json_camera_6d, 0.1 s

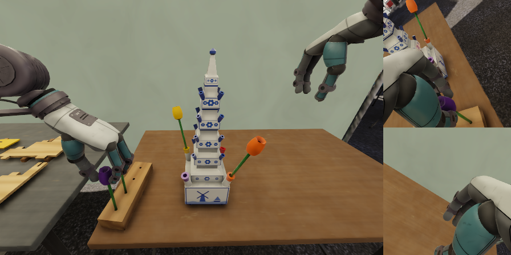R 324 -102 405, 0 88 48, 0 -48 88, 49, tips 21 23 153, 29 93 154, 6 93 154. L -206 112 353, -6 88 47, -99 -1 -11, 23, tips 22 -36 153, 30 -79 154, 6 -80 154. Head 10 28. Camera 1243, 0 -88 -47
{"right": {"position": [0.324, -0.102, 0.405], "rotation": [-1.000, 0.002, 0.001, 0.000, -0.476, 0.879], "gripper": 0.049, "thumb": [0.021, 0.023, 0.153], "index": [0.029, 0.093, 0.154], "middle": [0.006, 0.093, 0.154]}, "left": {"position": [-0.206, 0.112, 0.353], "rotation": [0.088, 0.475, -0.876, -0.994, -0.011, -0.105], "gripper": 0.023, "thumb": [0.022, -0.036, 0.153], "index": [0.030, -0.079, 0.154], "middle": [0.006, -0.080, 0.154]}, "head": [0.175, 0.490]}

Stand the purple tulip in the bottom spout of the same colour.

{"right": {"position": [0.324, -0.102, 0.405], "rotation": [-1.000, 0.002, 0.001, 0.000, -0.476, 0.879], "gripper": 0.050, "thumb": [0.021, 0.023, 0.153], "index": [0.029, 0.093, 0.154], "middle": [0.006, 0.093, 0.154]}, "left": {"position": [-0.205, 0.108, 0.351], "rotation": [0.085, 0.475, -0.876, -0.995, -0.012, -0.103], "gripper": 0.008, "thumb": [0.023, -0.052, 0.148], "index": [0.029, -0.070, 0.151], "middle": [0.006, -0.073, 0.153]}, "head": [0.174, 0.492]}
